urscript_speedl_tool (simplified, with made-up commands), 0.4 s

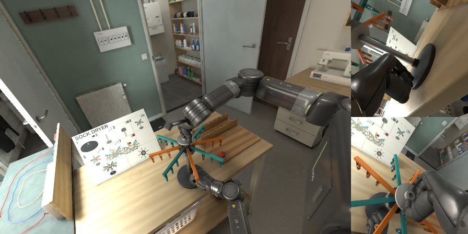R -27 488 534, 0 100 0, -40 0 92, 11, tips 17 28 107, 18 64 108, 6 45 62, -10 43 55, -22 42 50. L -16 738 479, -65 74 19, 37 52 -77, 0, tips 21 -44 80, 17 -50 125, 6 -43 75, -10 -40 66, -22 -38 60. Base. Camera 758, -8 56 82, 99 15 0

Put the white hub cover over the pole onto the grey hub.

right: speedl(in_tool([0.000, 0.002, 0.033, 0.02, 0.00, 0.00]), a=5)
right: rq_move(255)
right: set_thumb([0.000, 0.000, 0.000])
right: set_index([0.000, 0.000, 0.000])
right: set_middle([0.000, 0.000, 0.000])
right: set_ring([0.000, 0.000, 0.000])
right: set_little([0.000, 0.000, 0.000])
left: speedl(in_tool([0.000, 0.000, 0.000, 0.00, 0.00, 0.00]), a=5)
left: rq_move(255)
left: set_thumb([0.000, 0.000, 0.000])
left: set_index([0.000, -0.003, 0.000])
left: set_middle([0.000, 0.000, 0.000])
left: set_ring([0.000, 0.000, 0.000])
left: set_little([0.000, 0.000, 0.000])
set_base([0.000, 0.000, 0.000])
